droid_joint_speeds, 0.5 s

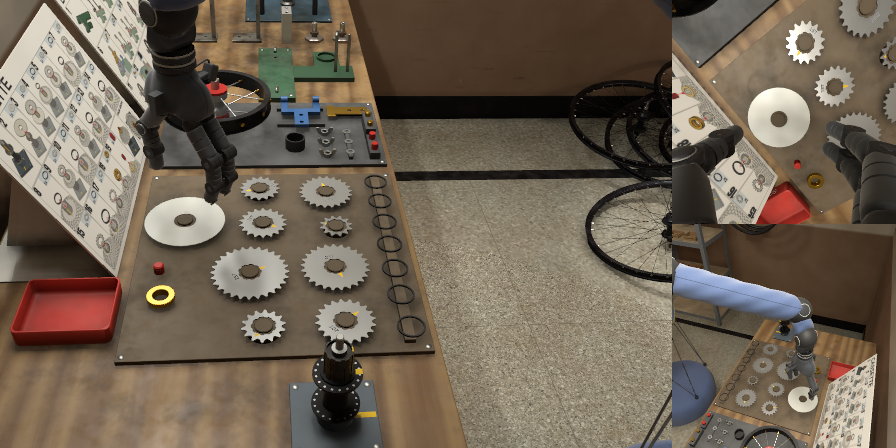R joints -26 125 -4 79 -60 36 -4, 640 -873 106, 0 0 -100, -19 98 0, 106, tips 0 -65 177, 15 64 178, -15 64 178. Torso joints 586. Base. Camera 1137 -88 728, -58 -53 -62, -70 71 4

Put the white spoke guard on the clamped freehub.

[-0.04, -0.01, 0.01, -0.01, 0.02, -0.01, 0.00, 0.30, 0.000, 0.000, 0.000, 0.000, 0.000, 0.000, 0.000, 0.000, 0.000, 0.000, 0.000, 0.000, 0.000]
